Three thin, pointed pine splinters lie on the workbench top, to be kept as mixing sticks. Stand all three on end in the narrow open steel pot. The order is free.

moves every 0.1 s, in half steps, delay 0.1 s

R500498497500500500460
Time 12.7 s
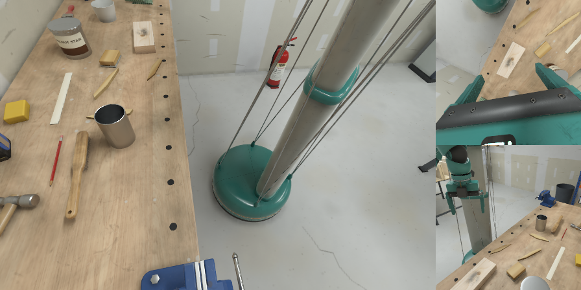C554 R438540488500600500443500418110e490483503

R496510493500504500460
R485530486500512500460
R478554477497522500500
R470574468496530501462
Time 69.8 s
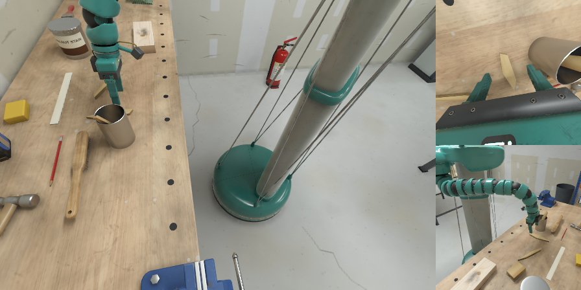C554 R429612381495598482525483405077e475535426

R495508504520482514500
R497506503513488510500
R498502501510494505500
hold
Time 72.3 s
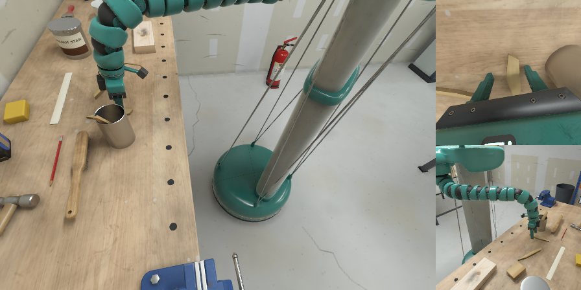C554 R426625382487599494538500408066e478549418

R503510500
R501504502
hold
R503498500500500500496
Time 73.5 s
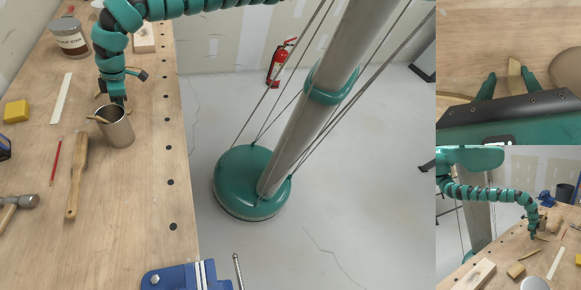C554 R426627382487599494538500408054e478552418

hold
R503498500500500500496
hold
R503498500500500500496
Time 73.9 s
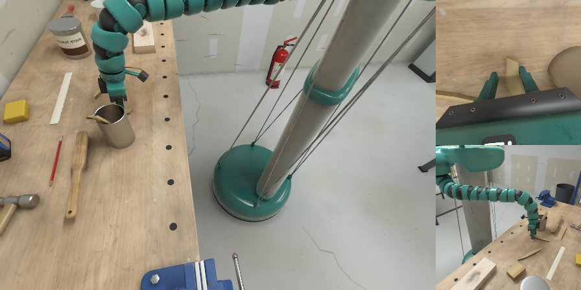C554 R426627382487599495538500408046e478551417

hold
R503498500500500500496
hold
R503498500498500501496
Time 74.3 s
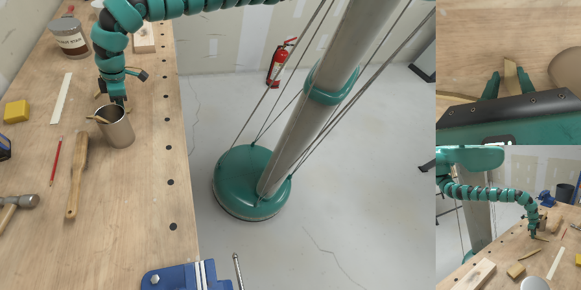C554 R426627382487599495538500408038e478551417

hold
R501498502500500500496
hold
R502500499500500500496
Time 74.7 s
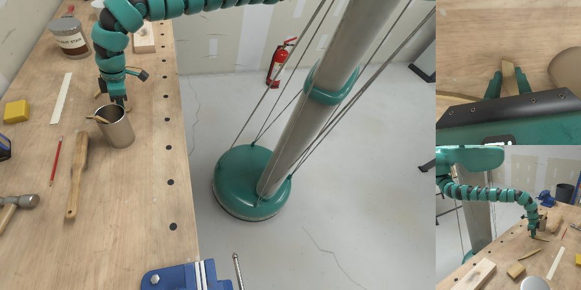C554 R426627382487599494538500408030e478551418

hold
R503500500500500500496
R503500500500500500505
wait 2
R506484498493506495500
R512466495487514490500
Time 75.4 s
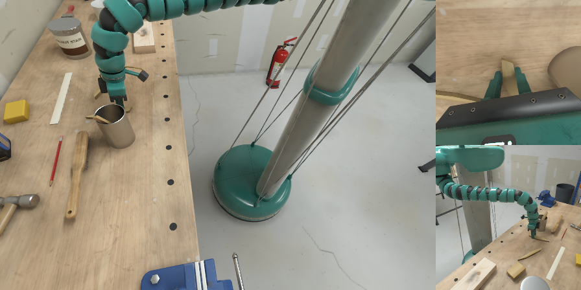C554 R426627382487599494538500408029e478551418

R515446493479522484500
R522434486472528479500
R523420480469534474500e482476544
R526416475470536471500e475442545
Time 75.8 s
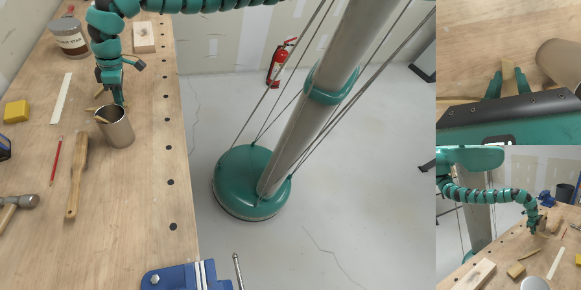C554 R429617380495598481523483404029e477553425

R528412471470538468500
R527408467468538469500
R527416464470538468500
R526418462473538465500e489464533
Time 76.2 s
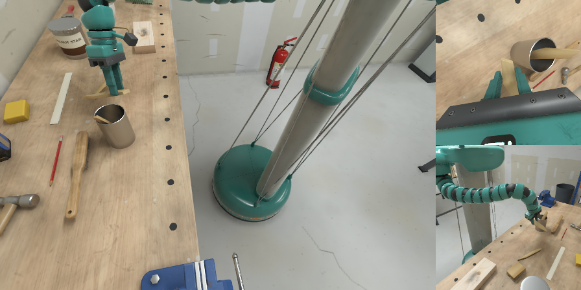C554 R434600374507591460491460409029e473545433

R522418458474540464500
R521424461474540464500
R518432456474538464500
R515440459474536464500
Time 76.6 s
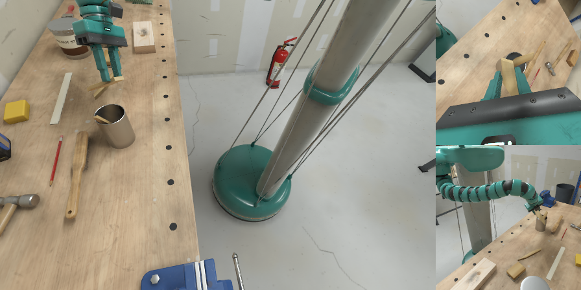C554 R439583365515579440455452425029e472540438

R510448460476536463500
R509456461475534461500
R504464462473534460500
R501472465473532460500
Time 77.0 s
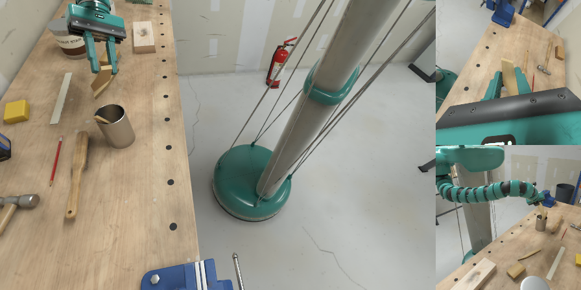C554 R440572357516562423425457450029e472541441

R498482470476526463500
R499492474479522466500
R494494481482518473500
R497496487486512480500
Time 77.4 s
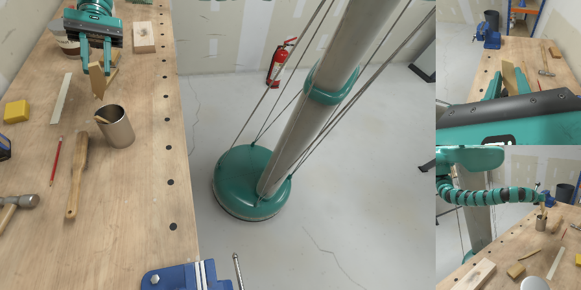C554 R440568350514543411407475473029e473548443

R498498491490508488500
R499500493492506491500
hold
hold
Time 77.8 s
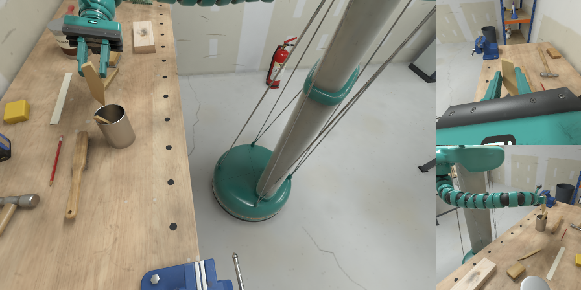C554 R439568348513535407403483481029e473553443

hold
R501518502500500500508
R500538503
R498558504
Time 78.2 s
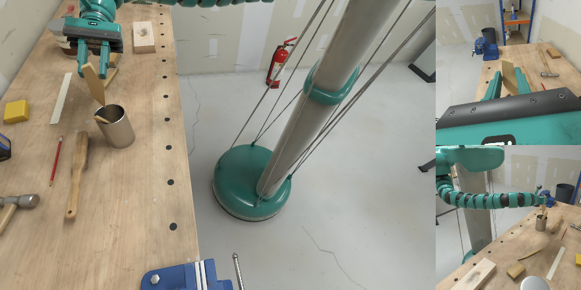C554 R439568348512533407403484482029e473555443

R497570505e500554497
R495578507e503558497
R495578507e500554497
R495566507
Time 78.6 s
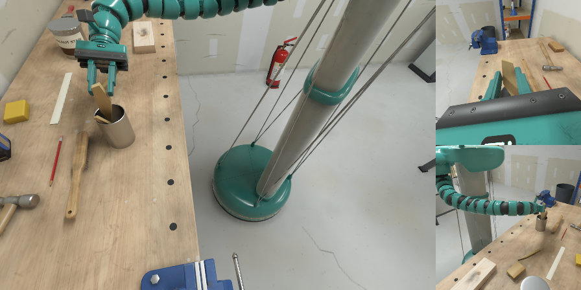C554 R438584349512533406403485482029e474566443

R495550507
R497536503
R500522500
R503510500
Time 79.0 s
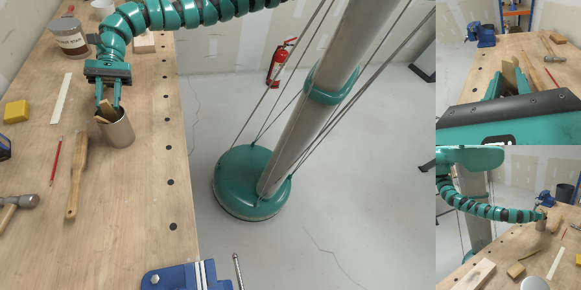C554 R436595351512533406403485482029e474572443

hold
hold
hold
hold
hold
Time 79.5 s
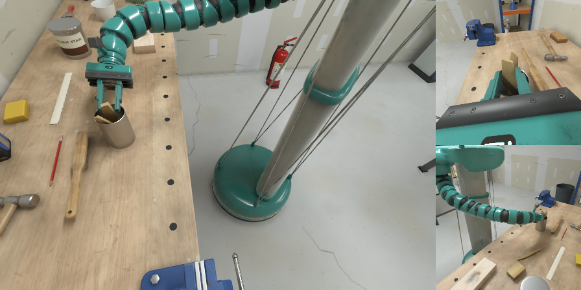C554 R436597351512533407403485482029e474573443

R502500499500500500513
R502498499
hold
hold
hold
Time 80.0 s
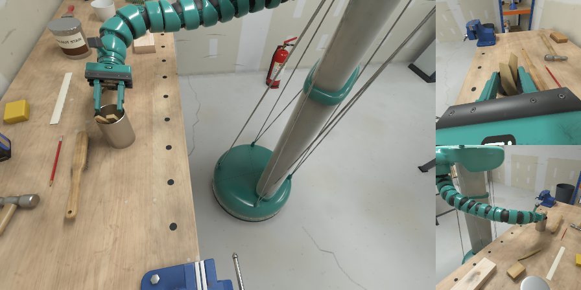C554 R436597350512533407403485482042e474573442

hold
R494492518510500502500
R485486541518502503500
R474480565527506503500e490444538
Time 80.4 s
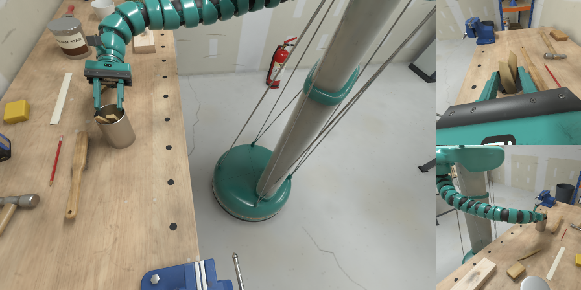C554 R435596353512538408403485481042e473571443

R467482581535508504500e485426541
R459490593541510502500e480404541
R454508600544514499500
R450530601544518499500
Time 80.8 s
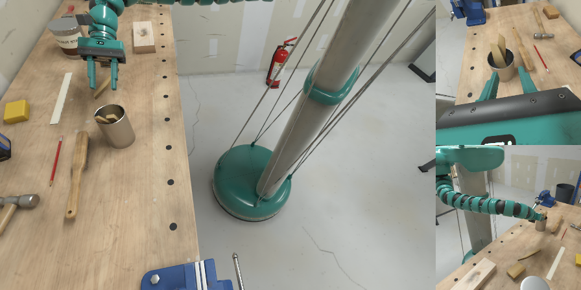C554 R427594371505560420402488485042e471556452

R446544597543522500500
R443554591540528500500
R445558584537530503500
R447552577534528505500
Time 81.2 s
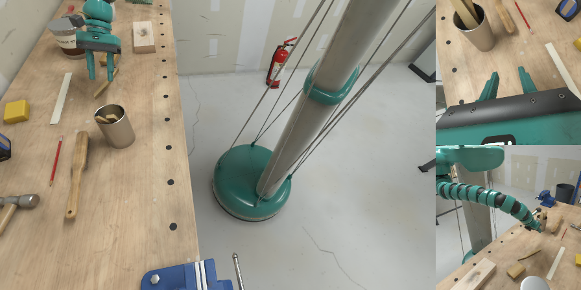C554 R415604392493581441400491499042e468539454

R455542567531526508500e503562510
R462524557525522510500
R466516553520522512500
R476506536515514508500
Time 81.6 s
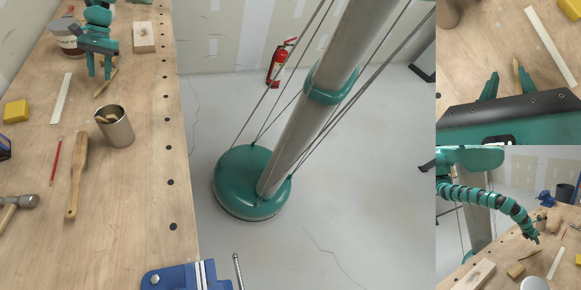C554 R405612406480590461402485514042e468542454

R489504518510506505500
Re505552506
R498498501501502502500
R503500503
